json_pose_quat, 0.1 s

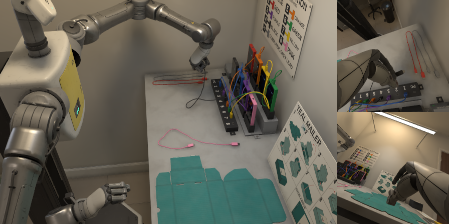R 275 -237 100, 84 31 -44, 47 -2 88, 9, tips 17 33 122, 18 68 124, 7 47 81, -11 44 71. L 642 412 156, 41 27 -87, 85 22 47, 0, tips 18 -43 122, 20 -57 123, 7 -48 68, -11 -46 61. Base. Camera 399 -912 1025, 3 76 -65, 100 -8 -4
{"right": {"position": [0.275, -0.237, 0.100], "rotation": [0.262, 0.546, 0.649, 0.461], "gripper": 0.009, "thumb": [0.017, 0.033, 0.122], "index": [0.018, 0.068, 0.124], "middle": [0.007, 0.047, 0.081], "ring": [-0.011, 0.044, 0.071]}, "left": {"position": [0.642, 0.412, 0.156], "rotation": [0.090, 0.577, 0.776, 0.238], "gripper": 0.000, "thumb": [0.018, -0.043, 0.122], "index": [0.020, -0.057, 0.123], "middle": [0.007, -0.048, 0.068], "ring": [-0.011, -0.046, 0.061]}, "base": [0.000, 0.000, 0.000]}

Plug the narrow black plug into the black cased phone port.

{"right": {"position": [0.275, -0.237, 0.099], "rotation": [0.262, 0.546, 0.649, 0.460]}, "left": {"position": [0.658, 0.416, 0.190], "rotation": [0.158, 0.482, 0.813, 0.286], "thumb": [0.022, -0.075, 0.103], "index": [0.027, -0.029, 0.101]}}
